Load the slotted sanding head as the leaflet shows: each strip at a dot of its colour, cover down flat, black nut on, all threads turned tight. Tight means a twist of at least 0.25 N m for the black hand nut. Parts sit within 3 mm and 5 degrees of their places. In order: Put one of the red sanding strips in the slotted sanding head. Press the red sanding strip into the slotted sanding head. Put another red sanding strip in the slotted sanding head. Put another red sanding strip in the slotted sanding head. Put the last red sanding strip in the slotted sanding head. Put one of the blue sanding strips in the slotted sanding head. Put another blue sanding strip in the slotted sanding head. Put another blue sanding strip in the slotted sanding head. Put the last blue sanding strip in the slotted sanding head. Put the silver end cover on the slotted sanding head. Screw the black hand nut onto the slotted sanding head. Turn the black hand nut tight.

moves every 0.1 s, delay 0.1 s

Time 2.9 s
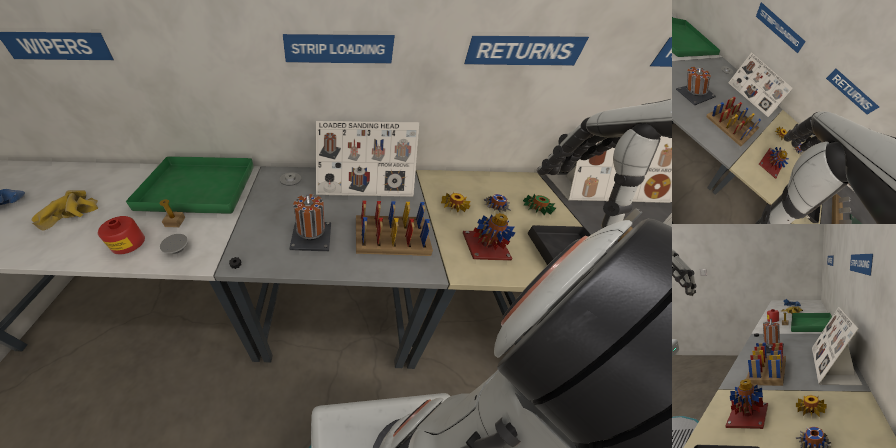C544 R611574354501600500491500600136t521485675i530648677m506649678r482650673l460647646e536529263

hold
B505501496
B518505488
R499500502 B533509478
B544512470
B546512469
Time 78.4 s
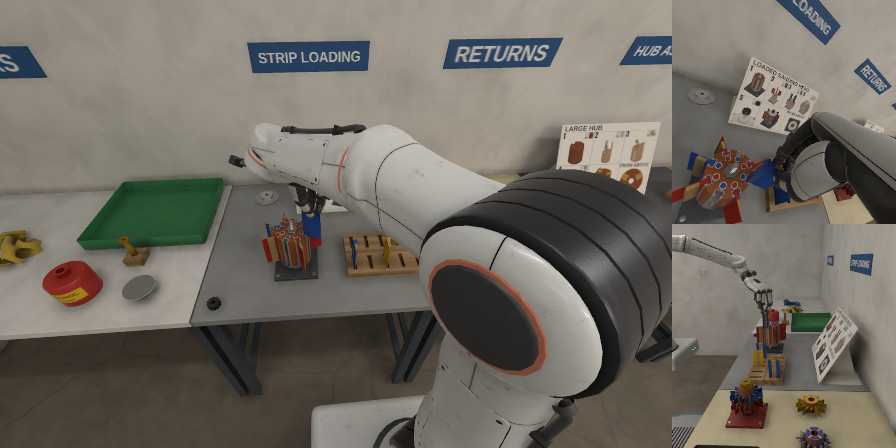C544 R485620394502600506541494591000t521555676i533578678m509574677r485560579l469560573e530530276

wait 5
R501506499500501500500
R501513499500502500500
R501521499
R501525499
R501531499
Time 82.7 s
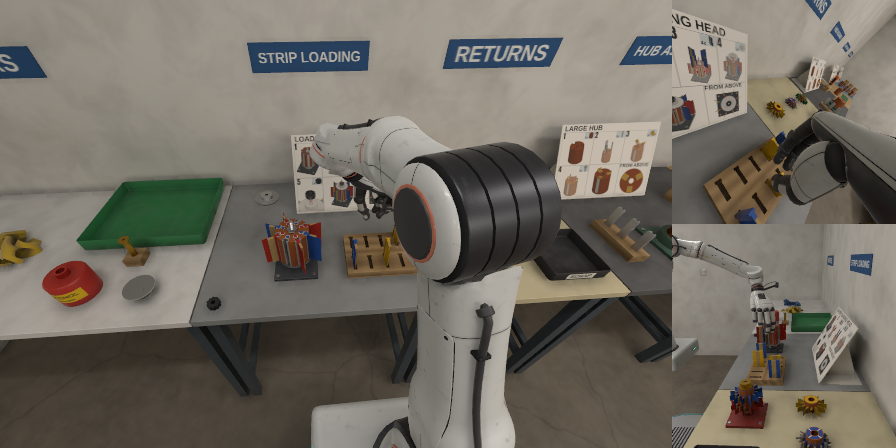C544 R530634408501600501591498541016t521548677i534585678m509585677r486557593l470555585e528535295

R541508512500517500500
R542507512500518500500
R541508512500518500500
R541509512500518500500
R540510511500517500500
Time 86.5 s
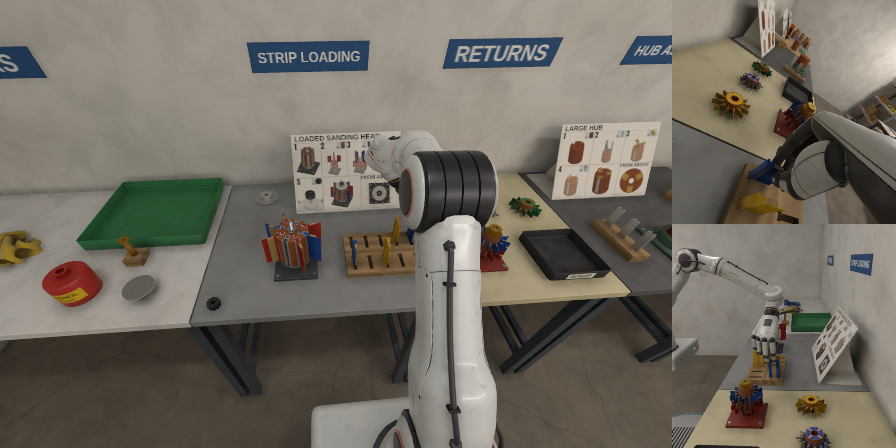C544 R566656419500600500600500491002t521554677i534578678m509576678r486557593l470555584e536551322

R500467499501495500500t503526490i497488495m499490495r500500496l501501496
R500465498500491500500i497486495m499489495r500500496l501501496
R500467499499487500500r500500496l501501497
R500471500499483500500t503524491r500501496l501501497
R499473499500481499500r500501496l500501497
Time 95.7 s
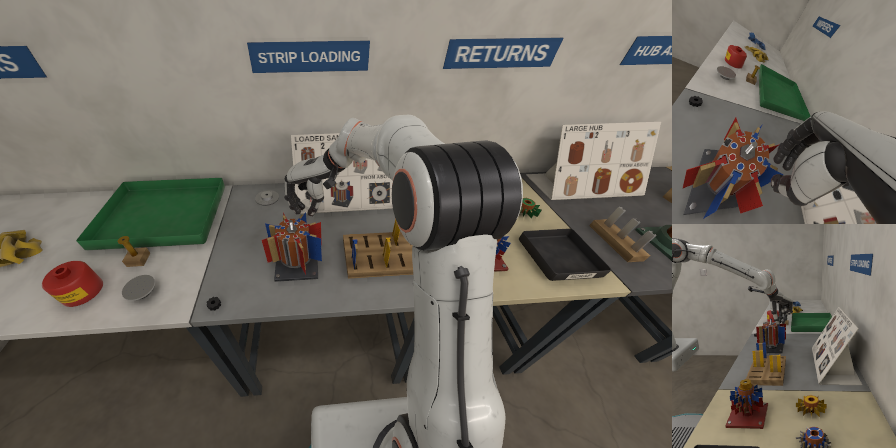C544 R478636414495600504409494540017t521548677i534586678m509585678r486557589l469556580e531541307

R547505473498482498500r500500503l500500503
R548508472498482498500
R548510473498482497500
R545512474498482497500l501499501
R539513478497485497500
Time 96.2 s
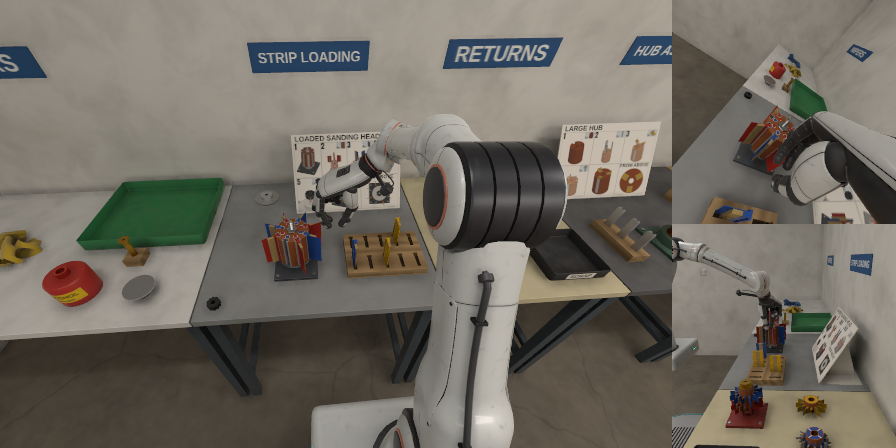C544 R503639400498600503400498509016t521548677i534585678m509585678r486558593l469556584e538539304

R531515482497489498500
R517515489498494498500
R507514495
R502508498
hold
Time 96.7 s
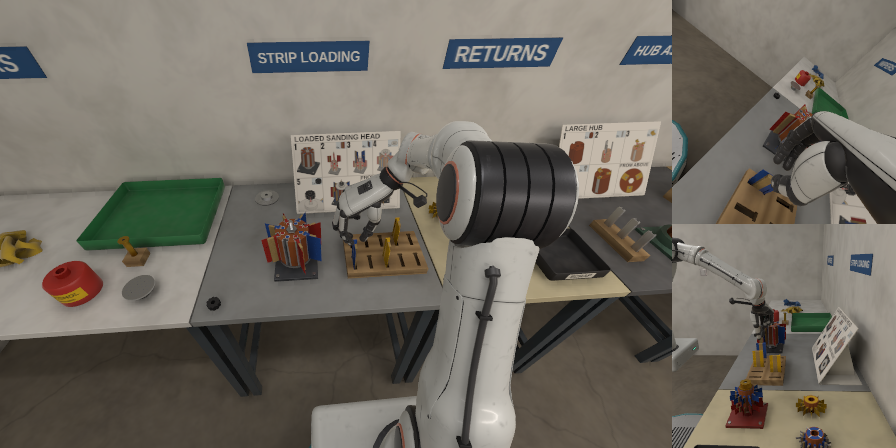C544 R516646393500600501400500492016t521548677i534585678m509585678r486557593l470555585e541540306

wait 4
R500499499
hold
R500500499
hold
hold
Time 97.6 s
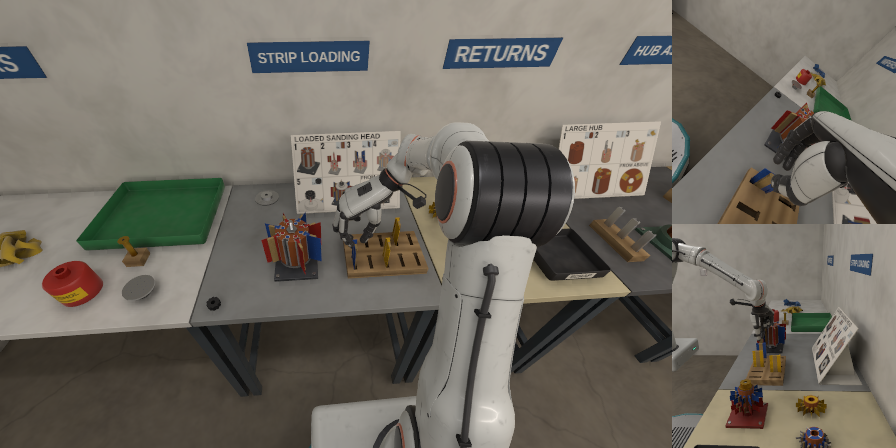C544 R516647393501600501400501492016t521548677i534585678m509585678r486557593l470555585e541540307

R500504499
R500510499
R500515499
R500516499
R501514498
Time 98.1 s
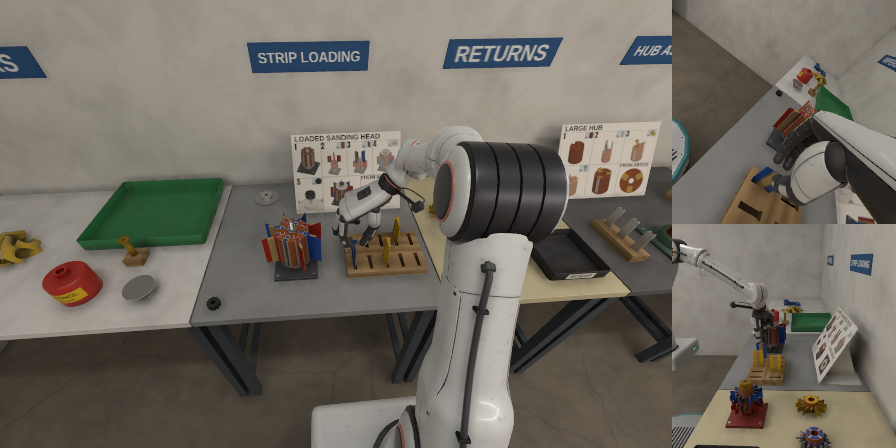C544 R516651393501600500400501492016t521548677i534585678m509585678r486557593l470555585e541541309

R501509498
R501504499
hold
hold
hold
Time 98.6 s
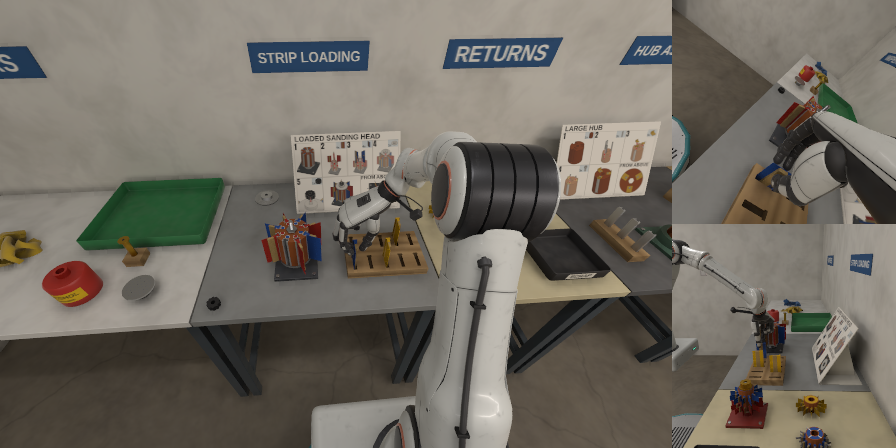C544 R516656393501600501400501492016t521548677i534585678m509585678r486557593l470555585e541543310

Rt500506500i500496500m500495500
R500500499
Ri500496500m500495500
R500500499t500505500i500496500m500495500
Rt501500500i500496500m500499500
Rt501502499i499500500m500499499
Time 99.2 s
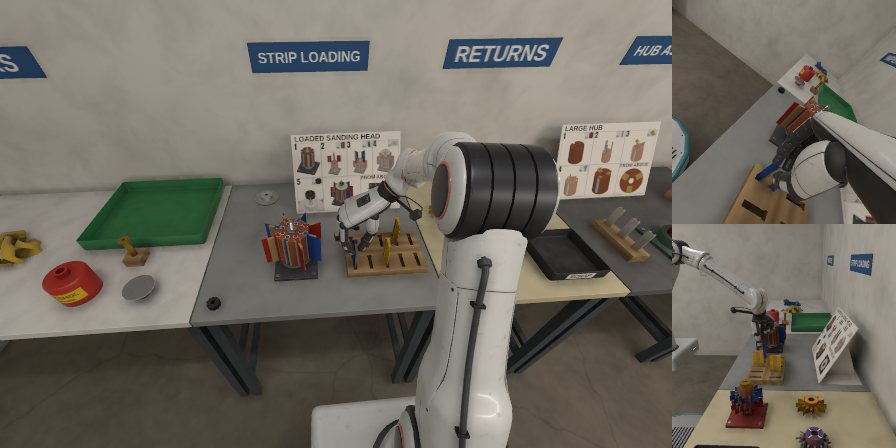C544 R516656393501600501400501492006t521553677i534580678m509580679r486557593l470555585e541543310

R501498499t502515495i498495498m499494497r500500498l500501498
R500489499t503529489i497489495m499488494r500500496l501500496
R500477499t504536485i497483493m498483492r500500496l501501496
R499463499500504500500t504534485r500500496l501501496
R497454498499509500500m499483491r500500496l501501496
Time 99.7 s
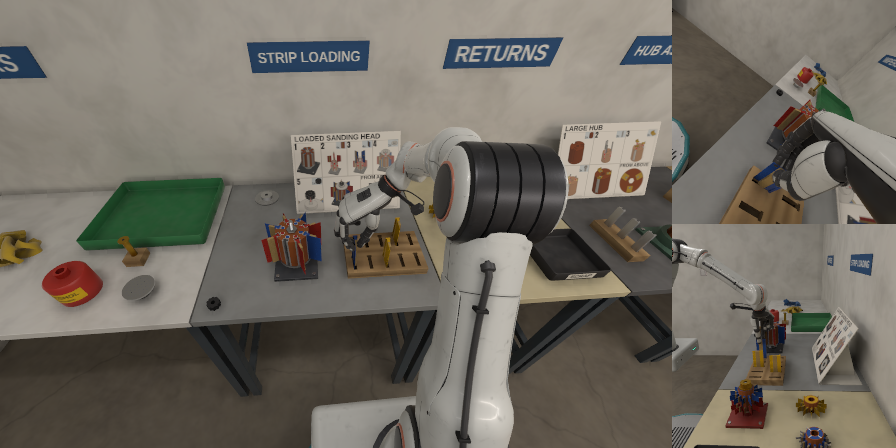C544 R516650393501600501400501493002t521555676i533579678m508579678r486557589l470556581e541541308

R491450497499512500500r500501496
R483452496499513500500r500501496l500501497
R473455494499514500500r499501496l500501497
R465460493500514500500
R459469491500513500500r499501496l500501497
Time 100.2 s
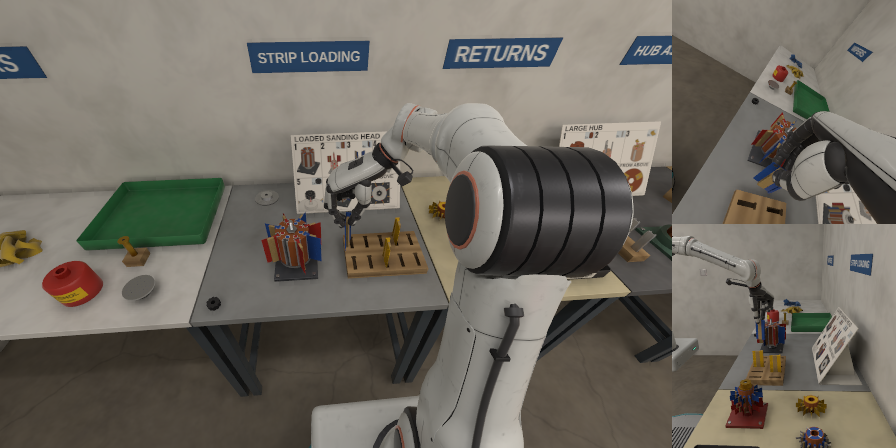C544 R507625391501600499401501517002t521556676i533579678m510579678r486558583l470558575e539534293

R453475490500512500500
R450482490500507501500
R449486490r500502499l500501499
R449490490501500501500
R451492490
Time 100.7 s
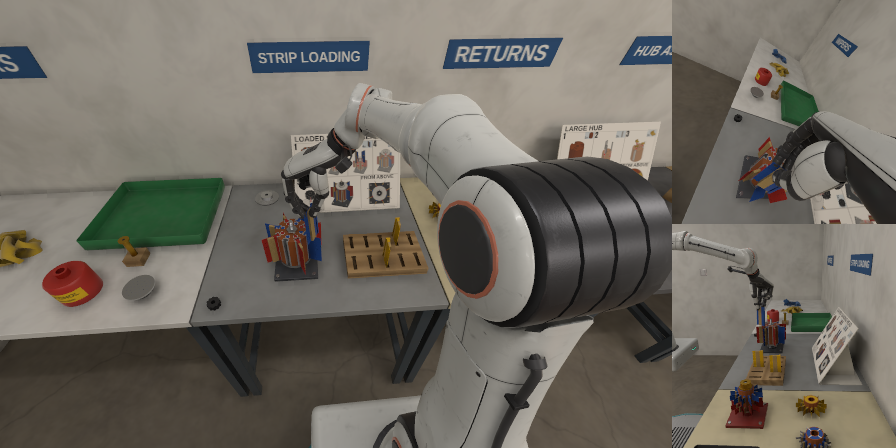C544 R480614386501600498405501530002t521556676i533579678m510579678r486560580l469559573e534531283

R457495491
R465499492
R479506495
R493511498
R500508499
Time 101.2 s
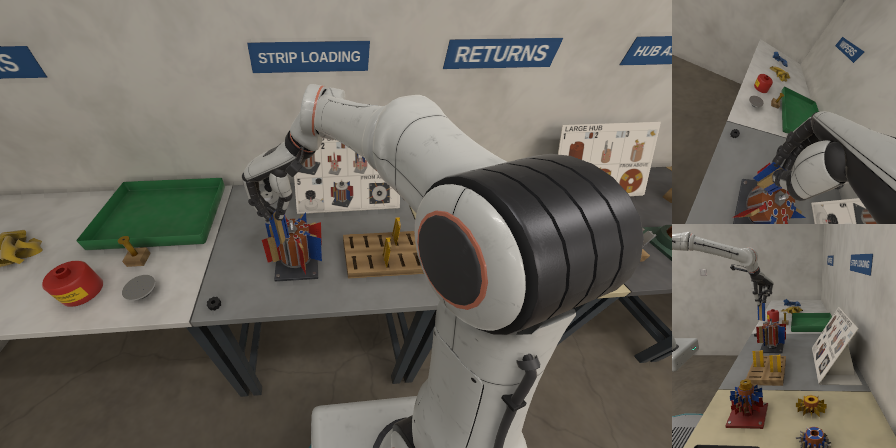C544 R462614383501600499405501530002t521556676i533579678m510579678r486560580l469560572e531532283

hold
hold
Rt503533485r500501499
hold
R502500500
hold
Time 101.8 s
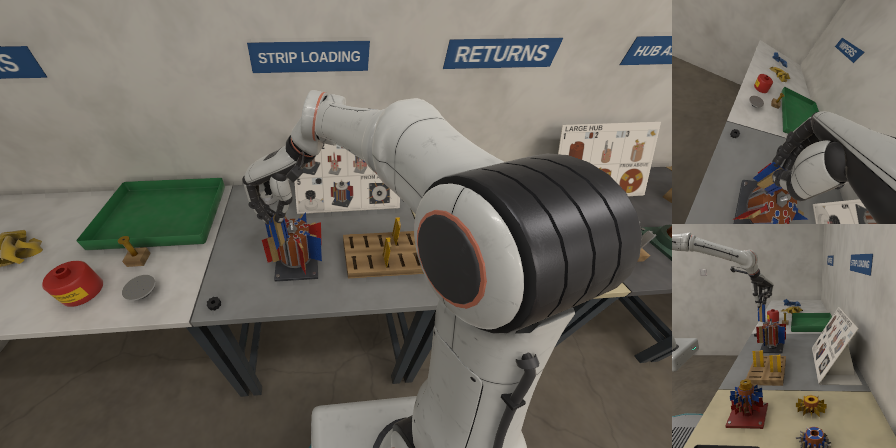C544 R462615383500600499405500530002t521556676i533579678m510579678r486561579l469560572e531532283

hold
hold
R499501499
R498504500
R499505500
R501506499t502533486
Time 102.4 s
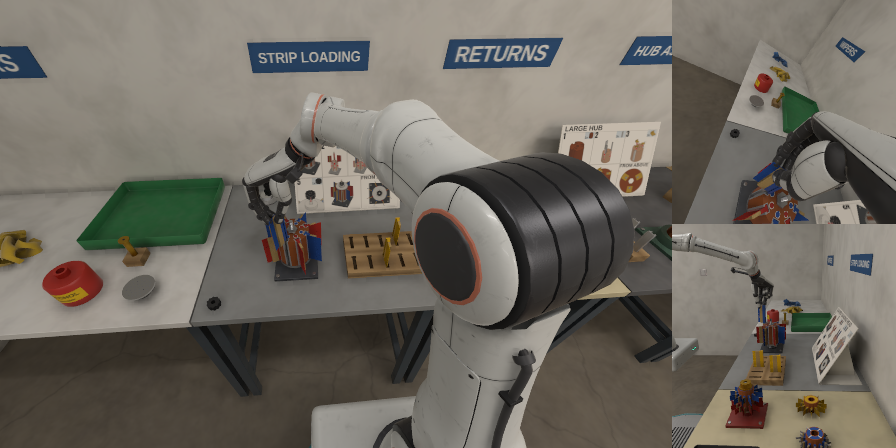C544 R461617383500600499405500530002t521556676i533579678m510579678r486561579l469560572e530532284

R501506499
R501506499
hold
R501500499
hold
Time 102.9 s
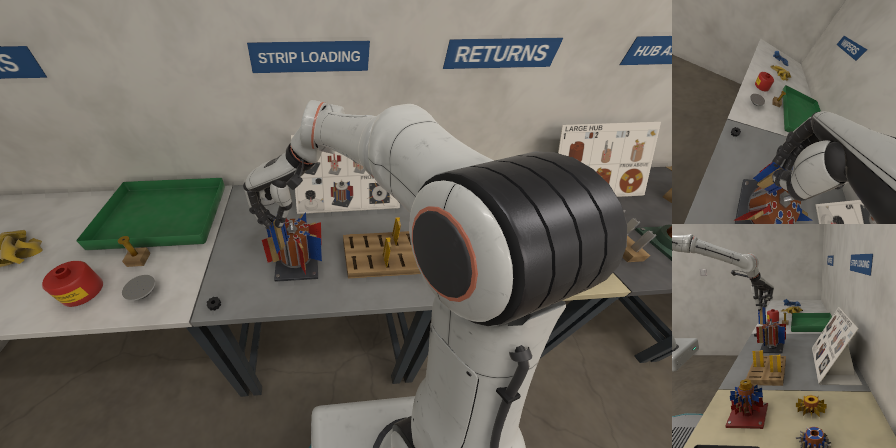C544 R461620383500600499405500530002t521556676i533579678m510579678r486561579l469560572e530532285

hold
R503505499501499501500
R505512498501498503500
R504521498
R502526499
R501531499500499500500
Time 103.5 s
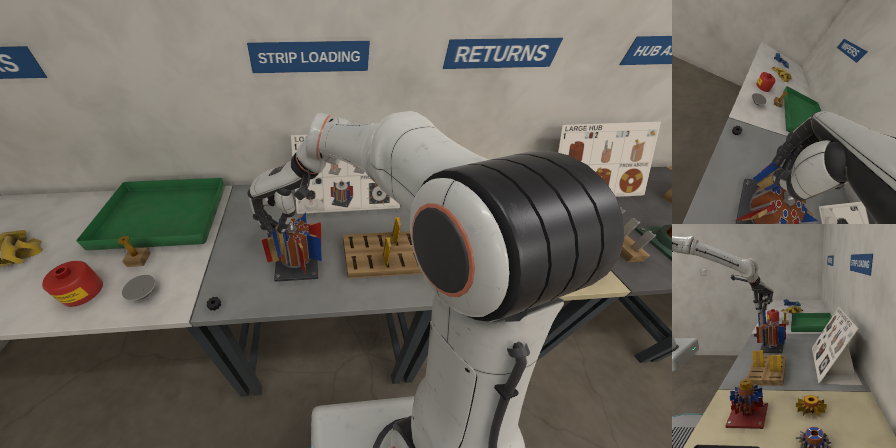C544 R462627383498600500404498528002t521556676i533579678m510579678r486561579l469560572e530532286

R501531499
R501530499
R501525499
R501518499
R501512499
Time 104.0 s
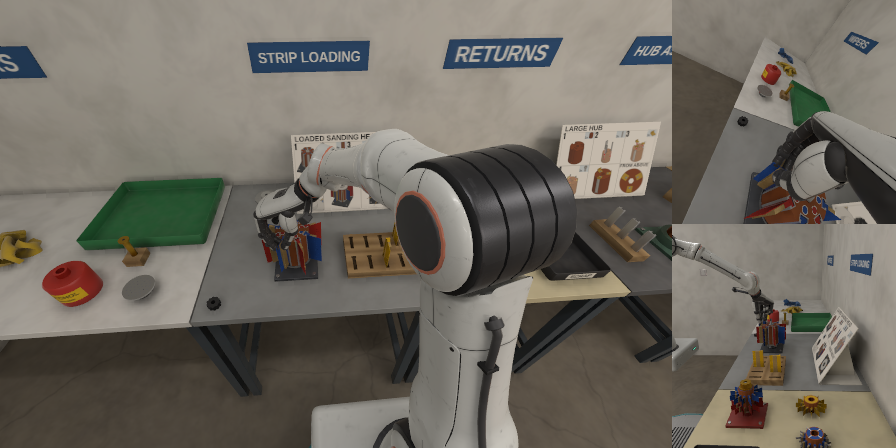C544 R462643383498600499404498528002t521555676i533579678m510579678r486561579l469560572e528534291

R501507499
R501504499
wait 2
Rt501517494i498492497m499491496
R501499499t500499500i500499500m500499500
R501498499i500501500m500501500
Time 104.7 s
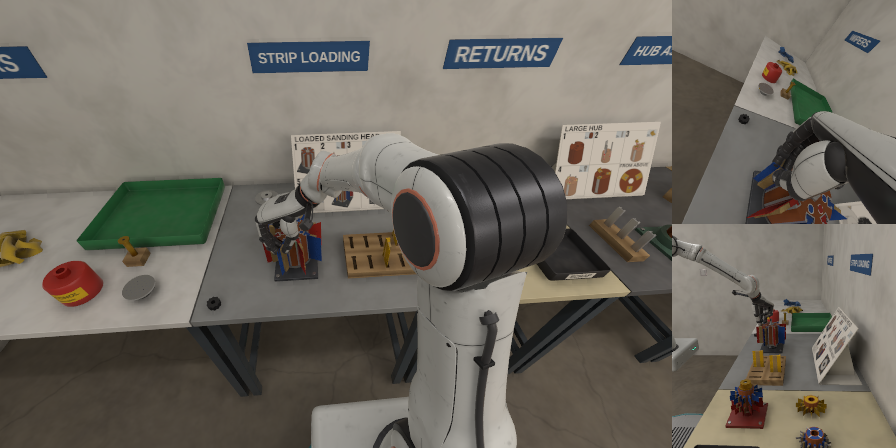C544 R462645383497600500404498528003t521555676i533579678m510579678r486561579l469560572e528535293

R501497500t500499500i500502500m500502500
R501494500t500499500i500502500m500502500
R501493499t500498500i500503500m500502500
R501494499t500495500i500504500m500504500r500498505l501497503
Rl500498504
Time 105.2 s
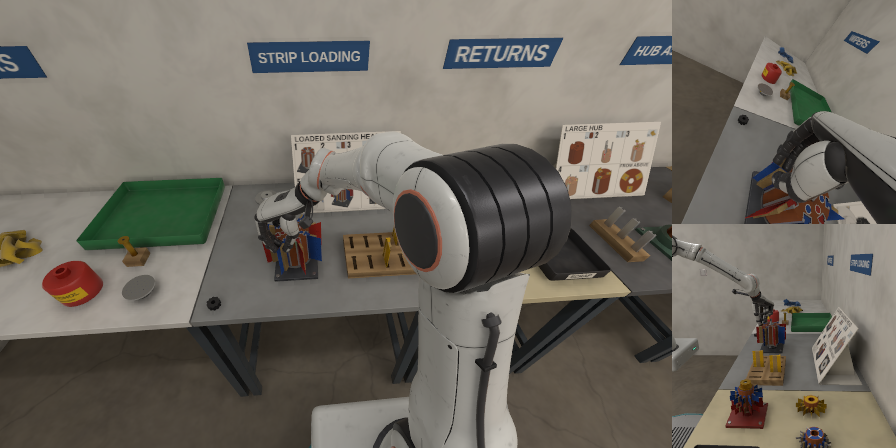C544 R462644383497600500404498528009t521552677i533582678m510582678r486561579l469560572e528534292

Ri500501500r500498510l501497508
Rr500498507l500499505
R501498499m499500500r500500505
R501489499r500500503l501500502
R501478499r500500503l501500502
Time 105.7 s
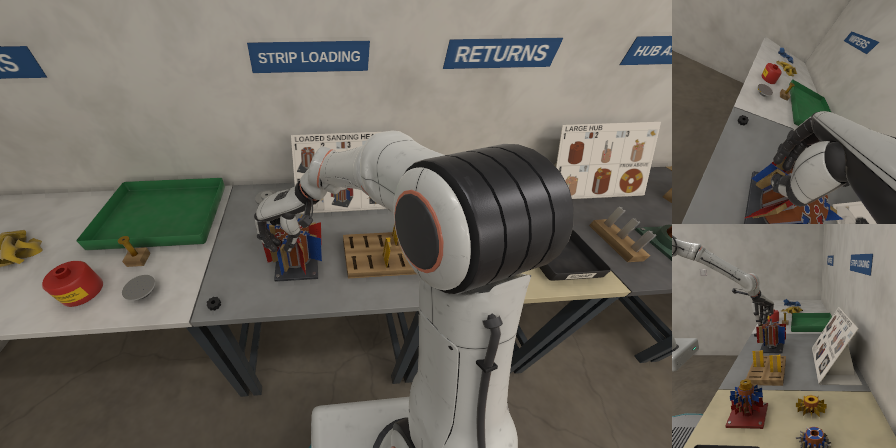C544 R462643383498600499404498528016t521548676i533585678m509585678r486558590l469556580e528534292

R501472499l501500502
R501475499r500499502l500500503
hold
R501498499
R501502499
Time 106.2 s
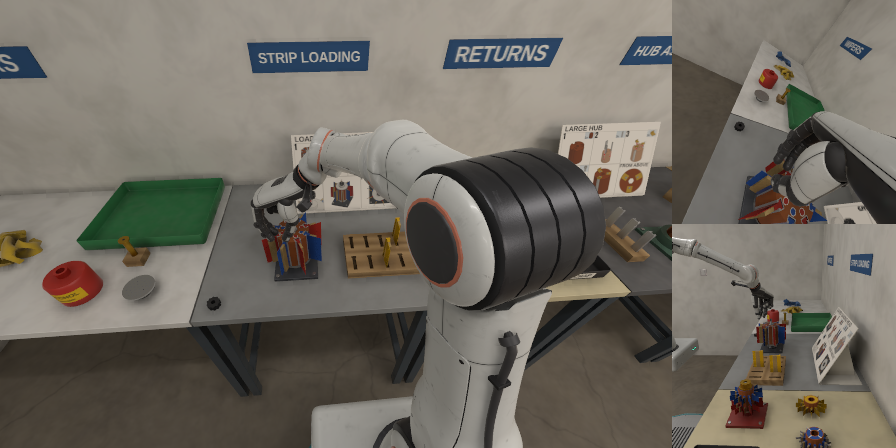C544 R462632383497600500404498528016t521548676i533585678m509585678r486557593l469556584e529533288

hold
hold
hold
B503503500
B510511500
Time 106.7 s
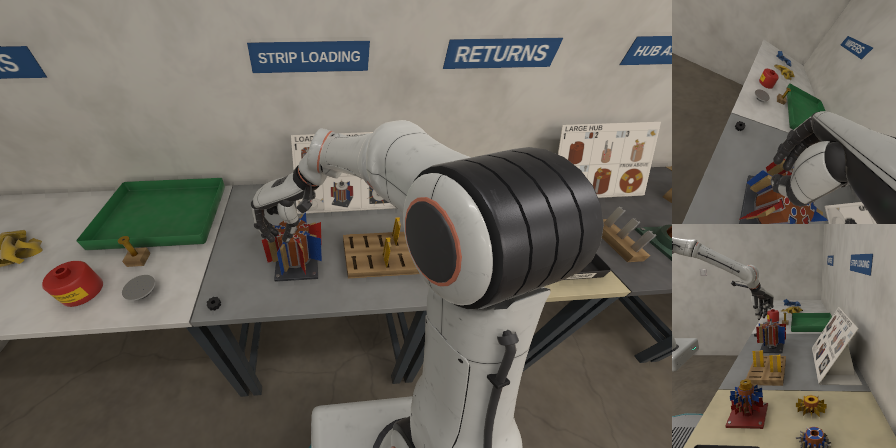C544 R462633383498600500404498528016t521548676i533585678m509585678r486557594l469556584e529533288

B520522500
B530532500
B536538500
B538540500
B536538499
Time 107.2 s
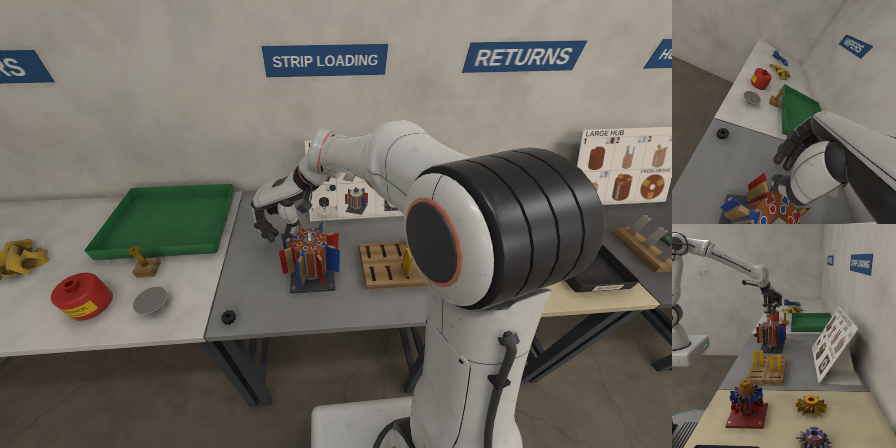C544 R462633383497600500404498528016t521548676i533585678m509585678r486557594l469556584e532533286

B531533499
B522524500
B512513500
hold
hold
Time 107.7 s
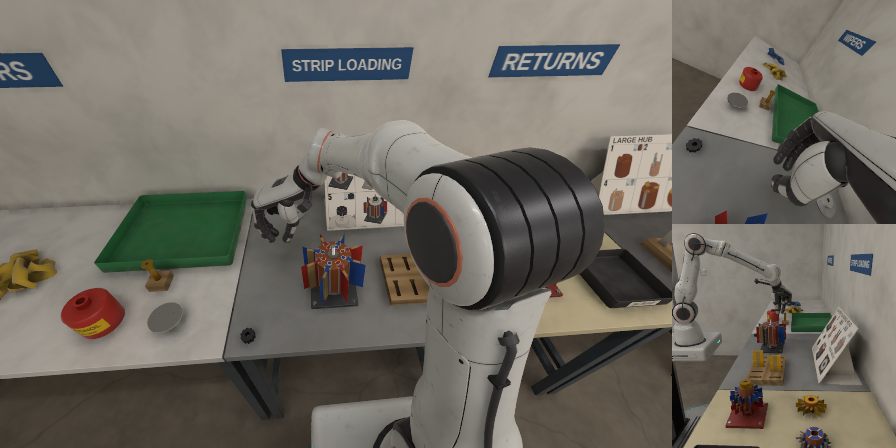C544 R463633382498600499404498528016t521548676i533585678m509585678r486557594l469556584e530533287

hold
hold
hold
hold
R501499501i500501500m500501500
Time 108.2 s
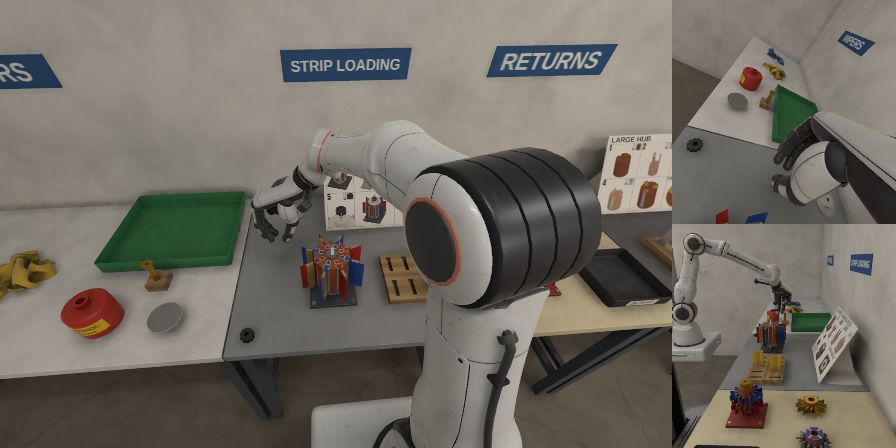C544 R462633383498600499404498528016t521548676i533585678m509585678r486557594l469556584e529533288

R500503510500501500500t500494500i500507500m500506500
R499506521500503500500t500488500i500512500m500512500
R498511534500506500500t500484500i500516500m500516500
R498513544501509500500t500485500i500514500m500515500
R497515549501511500500i500509500
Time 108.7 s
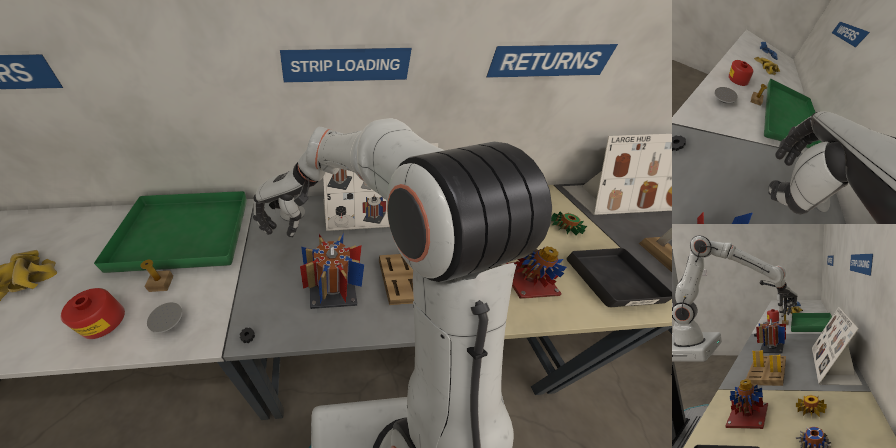C544 R461637394498600499406498534044t521534677i533599678m509600678r486557594l469556584e527536295

R497515551501511500500
R496515551502511500500
R496515551502511500500
R496515552502512500500
R497516552503512500500
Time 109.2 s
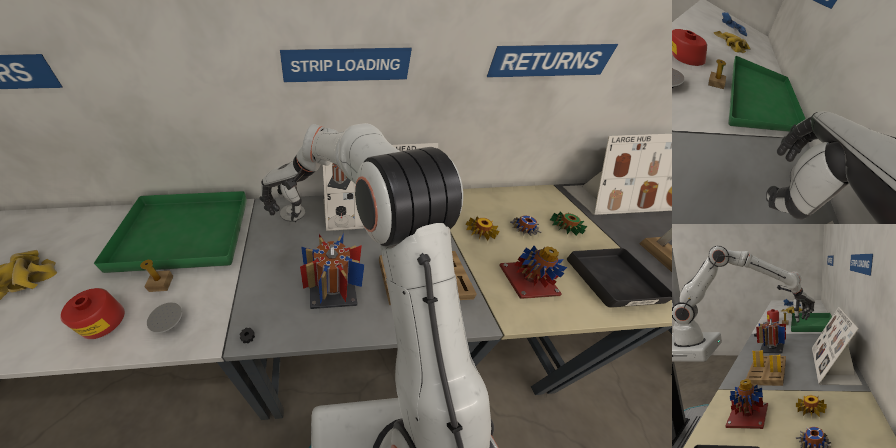C544 R459646422499600498415500552057t521527676i533605678m509606678r486557594l469556584e521547315

R496515551503511500500
R496515552503511500500
R496516552502512500500
R496518551502511500500
R496517543503509500500
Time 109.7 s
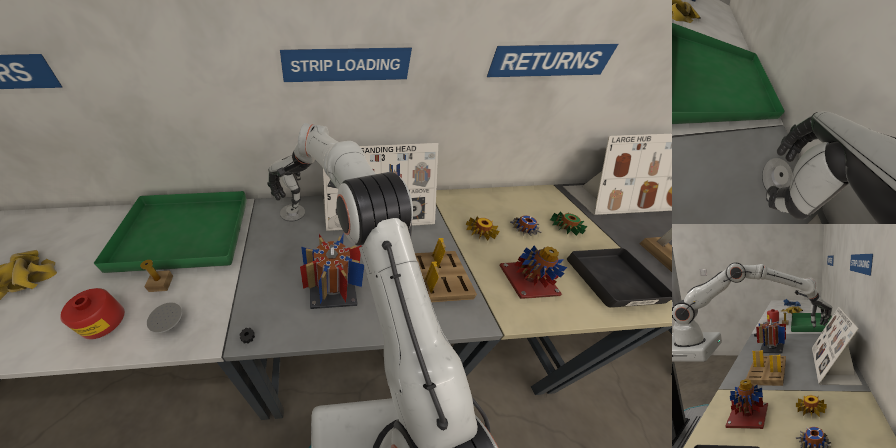C544 R457655450500600498428501569057t521527677i533605678m509606678r486557594l469556584e516568334

R497516535503506500500
R498515521503503500500
R500516509
R500508502
hold
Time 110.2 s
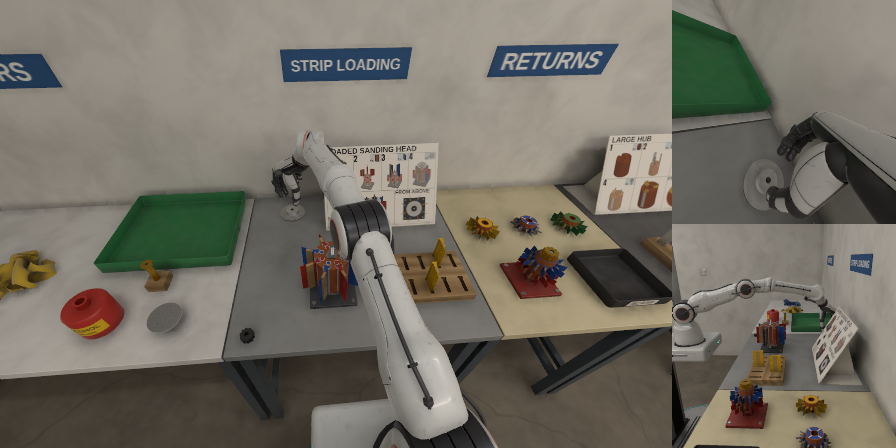C544 R455664463501600500433501574057t521527677i533605678m509606678r486557594l469556584e513590344

hold
hold
R503514499
R504528500
R504531500
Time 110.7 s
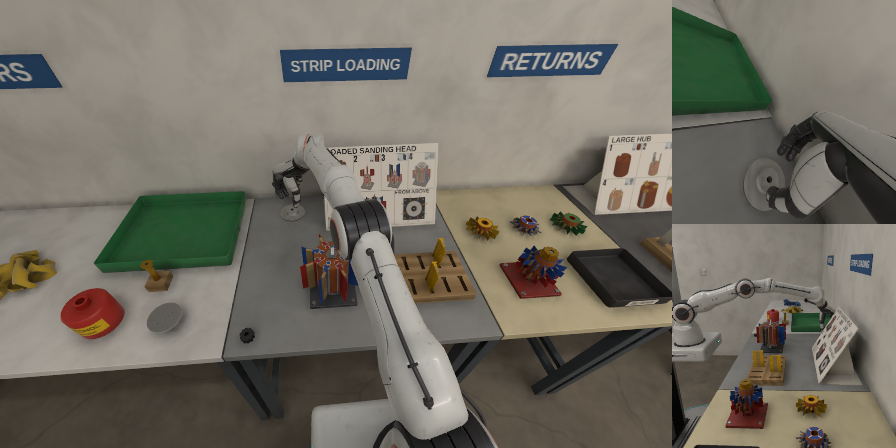C544 R456668464501600501433500574057t521527677i533605678m509606678r486557594l469556584e513590344

R502523499
R502513499
R501509499
R501504499
hold
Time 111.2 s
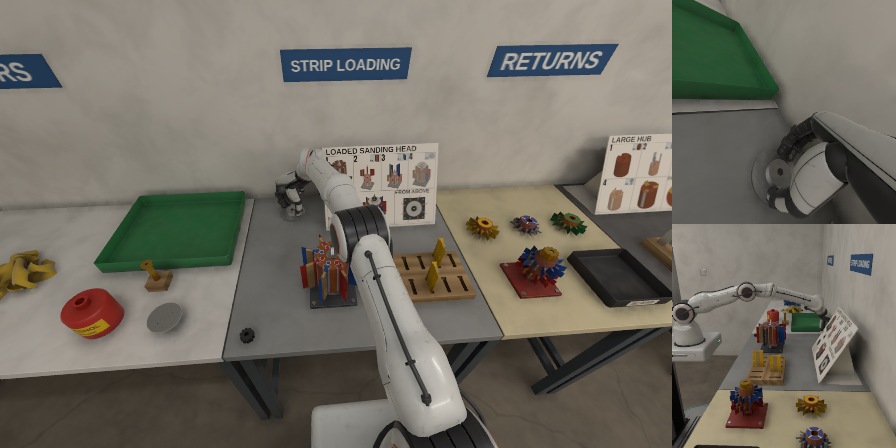C544 R456678464500600501433500574057t521527677i533605678m509606678r486557594l469556584e513594345

hold
Rt500506500i500496500m500495500
hold
Ri500496500m500495500
Rt500504500i500496500m500495500
Rt500499500i500496500m500495500
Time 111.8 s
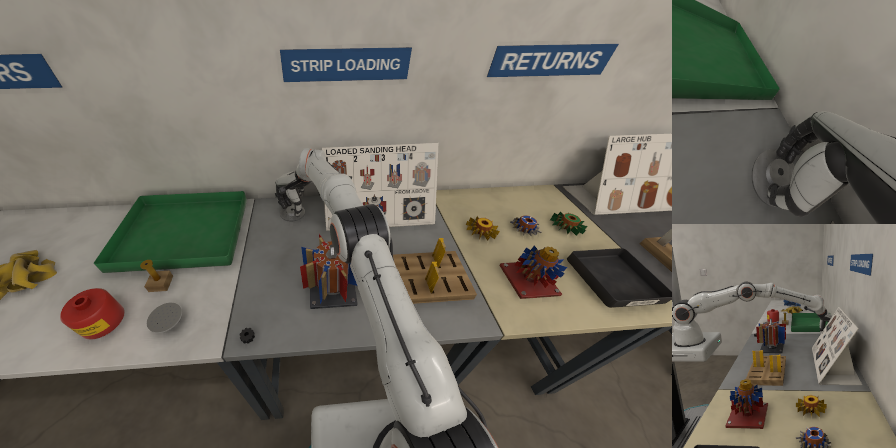C544 R456678464500600501433500574048t521532677i533601678m509601678r486557594l469556584e513594345

Ri500496500m500495500
Ri500496500m500495500
Ri500496500m501500500
Ri500496500m500501500
Ri500496500
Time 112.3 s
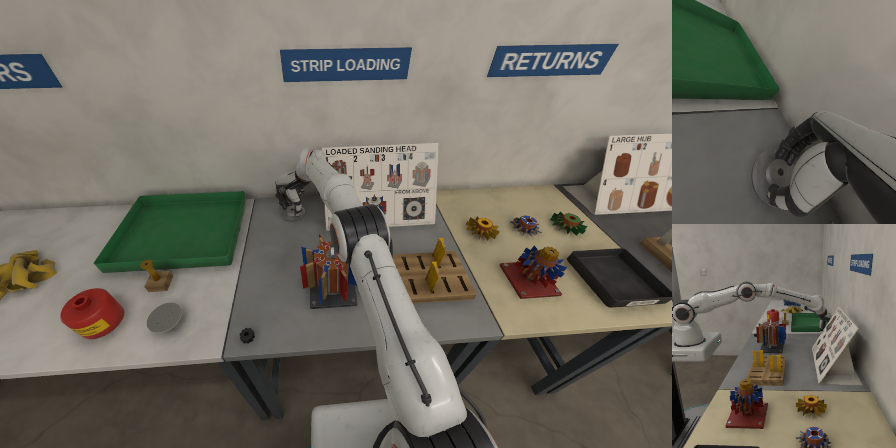C544 R456678464500600501433500574043t521531677i533595678m509595678r486557594l469556584e513594345

Rt500503500i500499500m500497499
Rt501508499i500498499m500495499r500501498l501500498
Rt501513498i499496499m500493498r500500496l501501496
Rt501513497i499495498r500500496
Rt501513498i499494499m500493498r500500496l501501496
Rr500500496l501501497
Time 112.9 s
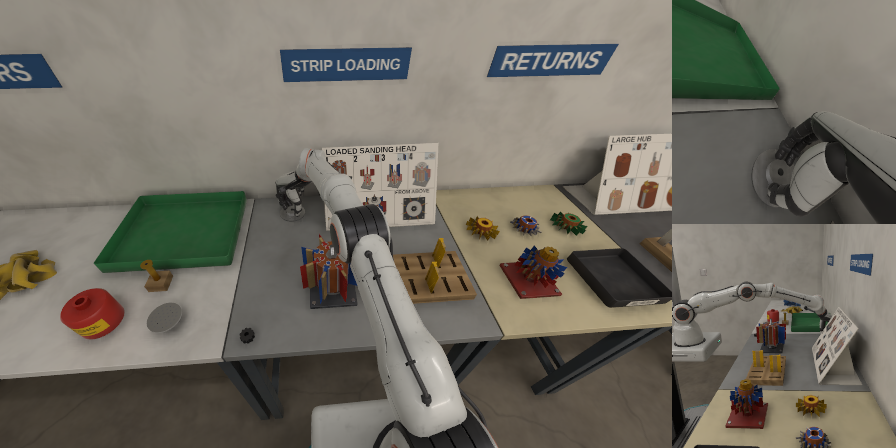C544 R456679464500600501433500574040t521533676i533594678m509595678r486557590l470557581e513594345

Rr500500496l500501497
Rr499501496l500500497
Rr499501496l500501497
R501494499
R501484499r500501496l500501497
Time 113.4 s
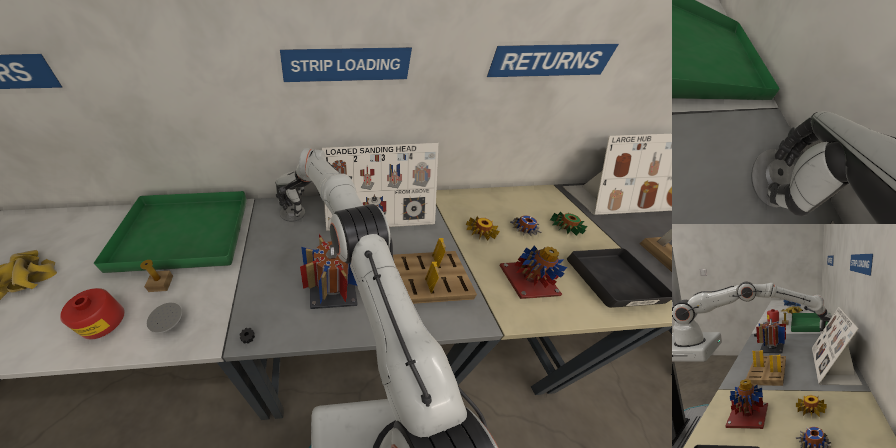C544 R456678464500600501433500574040t521533677i533593678m509594678r486558584l470558576e513594345

R503471495
R507462487
R511461478i499494498r500502499l500500499
R515463470
R517466465
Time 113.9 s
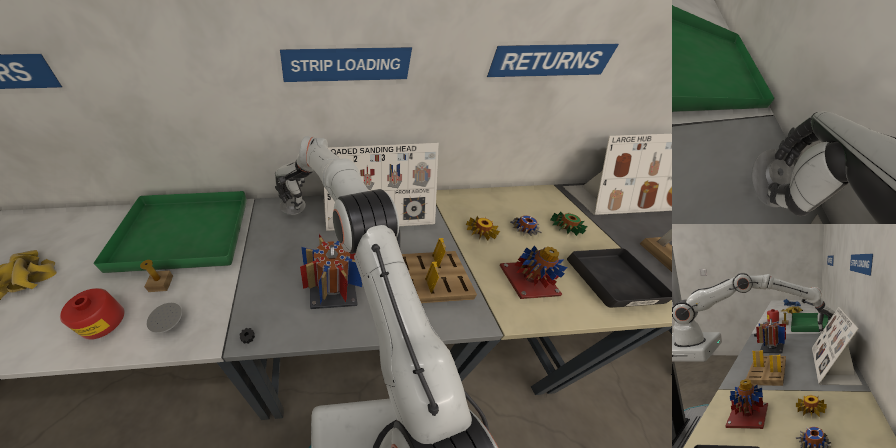C544 R459664459500600502433499574040t521533677i533593678m509594678r486559580l469559573e515579340

R518466462r499502499
R519467460
R520469460
R520469459
R519469459498500499500
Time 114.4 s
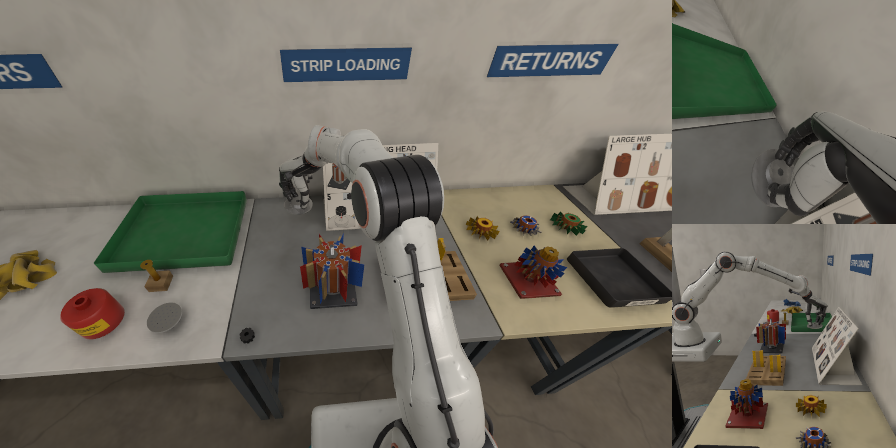C544 R468647439500600503433498574040t521533677i533593678m509594678r485561579l469559572e522552321

R519469459
R519469459
R520469459
R520470460
R519470460
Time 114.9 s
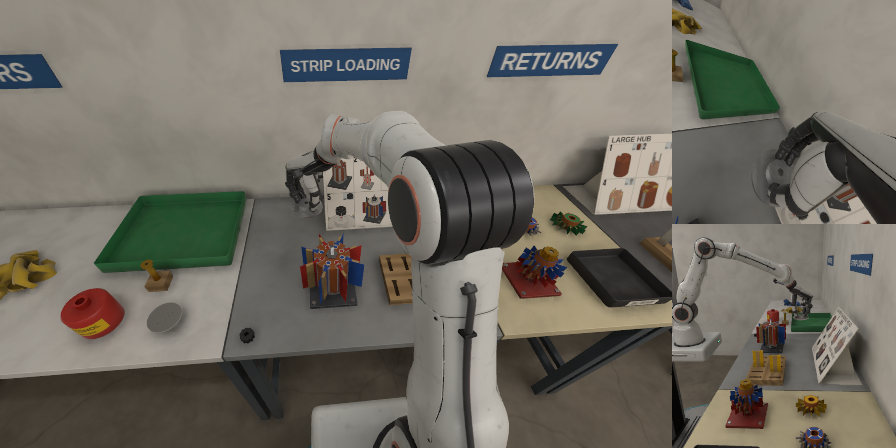C544 R478631417500600503433498575040t521533677i533593678m509594678r485561579l469559572e529537299

R519469459
R520469459
R520470460
R519470461
R519471460
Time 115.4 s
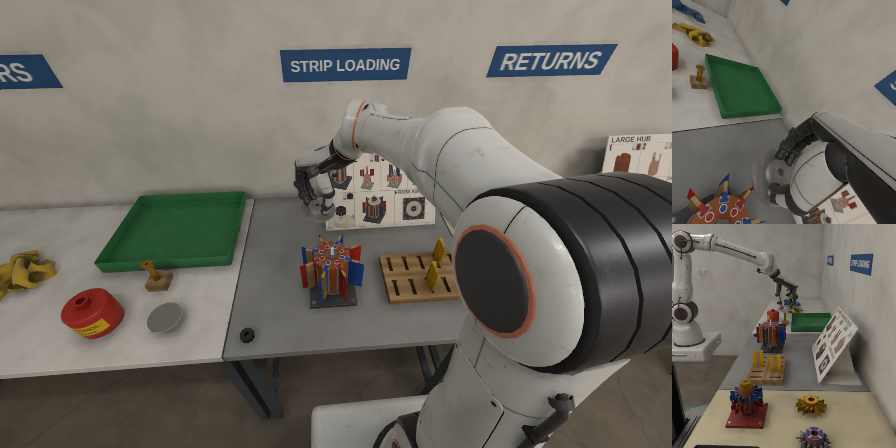C544 R488616396500600503433498575040t521533677i533593678m509594678r485561579l469559572e535530274

R518474463
R516479467t500513497i500495499
R512488476
R507500486
R503506494
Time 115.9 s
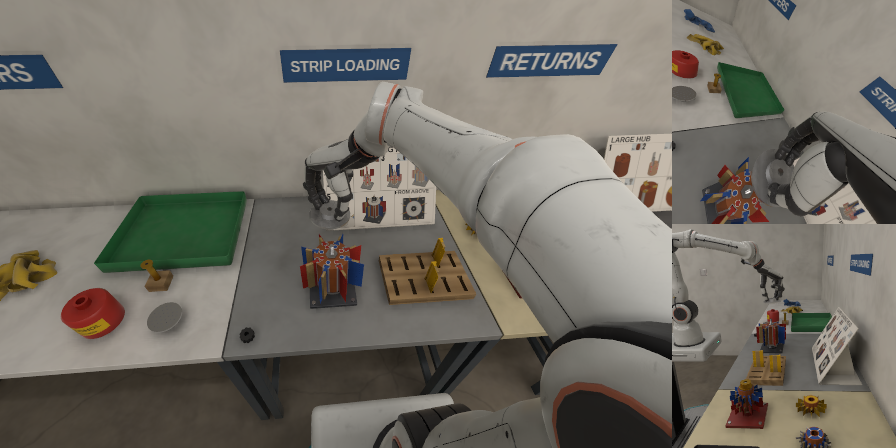C544 R497604378500600503433498575039t521533677i534593678m509594678r485561579l469559572e539530254

hold
hold
R501499499499500500500
R501499499
hold
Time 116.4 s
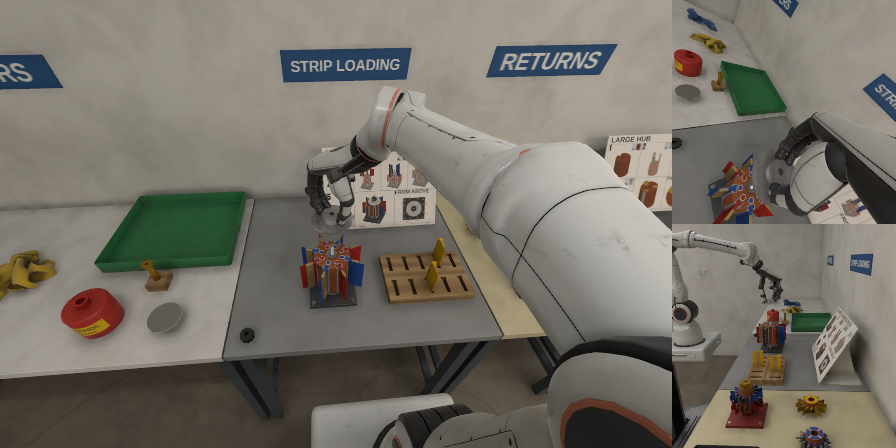C544 R498606376501600501433500574039t521533676i534593678m509594678r485561579l469559572e539530253

hold
hold
R500499500
hold
R500499500
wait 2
R500510499
R500521499501500500500
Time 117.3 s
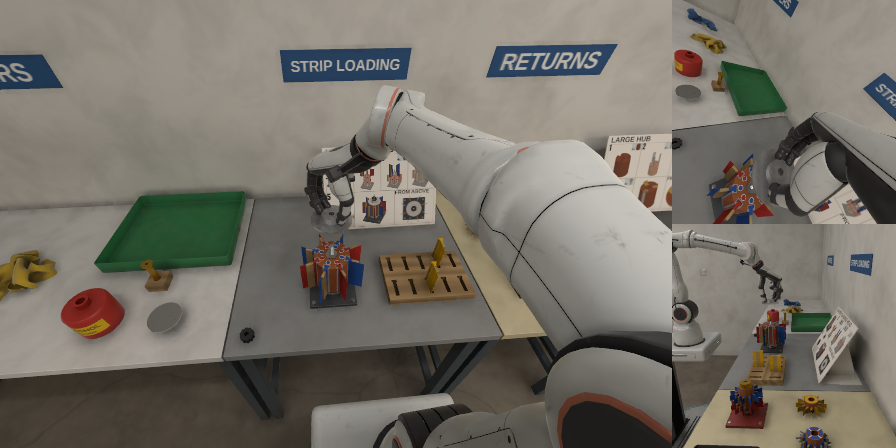C544 R498606376501600501433500574039t521533676i534593678m509594678r485561579l469559572e539530254

R500526500
R501524500
R501522499
R501520499
R501518499
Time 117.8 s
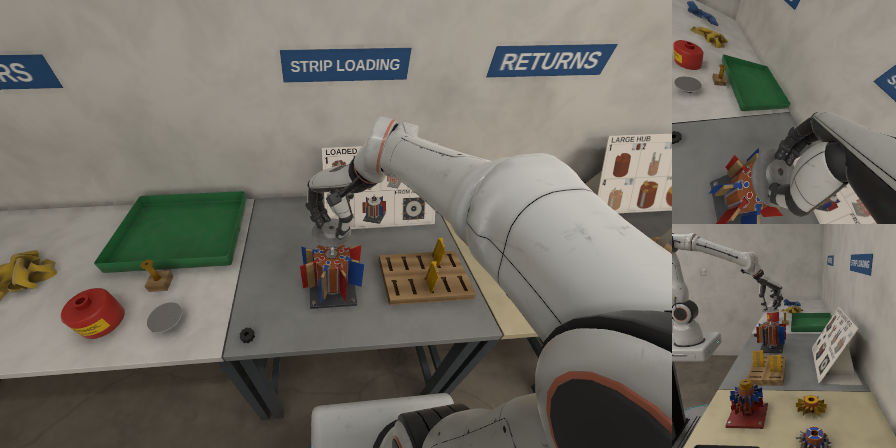C544 R497619376501600501433500574039t521533676i534593678m509594678r485561579l469559572e539529256

R501516500
R500512499
R500508499
R501503499
hold
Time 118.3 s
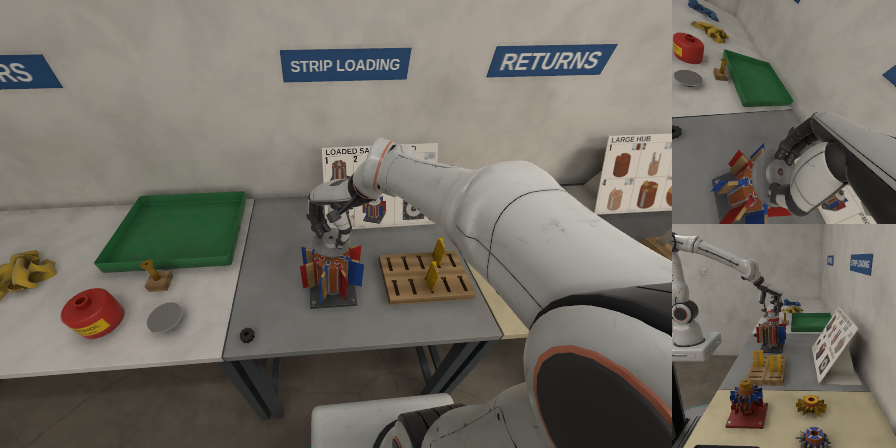C544 R497627376501600501433500574039t521533676i534593678m509594678r485561579l469559572e538529258

R501499500
hold
R500500500
R500504499
R500509499
R501509499t502513498m499492497
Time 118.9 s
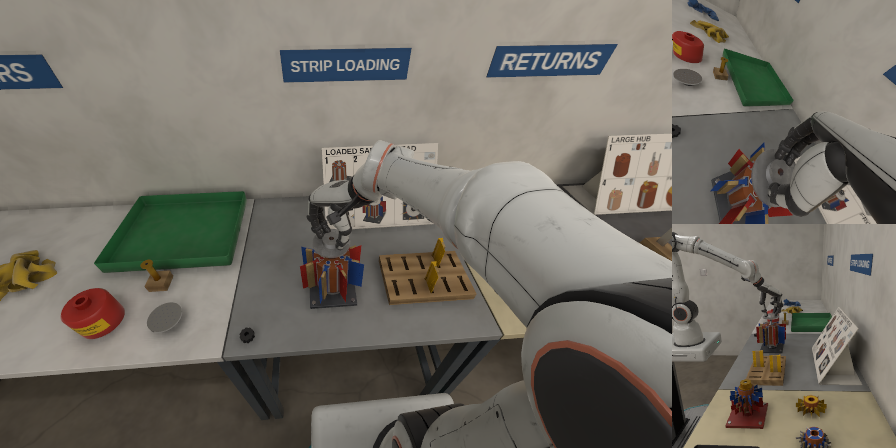C544 R497628377501600501433500574039t521533676i534593678m509594678r485561579l469559572e538529259

R501506500
R501505499
R500505499
hold
hold
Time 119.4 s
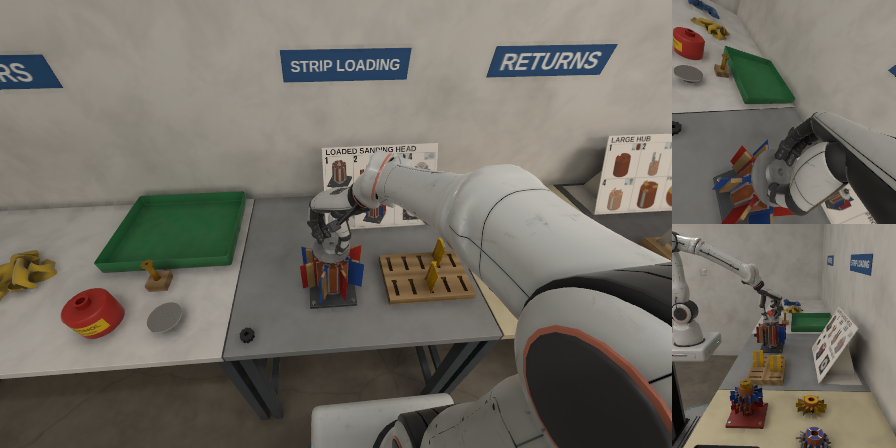C544 R497632376501600501433500574039t522533677i534593678m508594678r485561579l469559572e538529260

hold
R501504500
R501510500
R501511499
R501508499t500513498i499494499m500493498
